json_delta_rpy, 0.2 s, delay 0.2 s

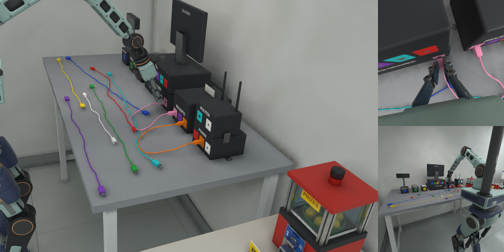R 694 -56 908, 42 -2 -91, -1 -100 1, 15. Base. Camera 154 -1439 1547, 40 79 -46, 91 -41 8

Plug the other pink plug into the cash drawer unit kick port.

{"arm": {"position": {"x": 7.5, "y": 0.5, "z": -0.1}, "rotation": {"roll": -0.1, "pitch": -0.8, "yaw": 0.1}, "grip": 0.00}}
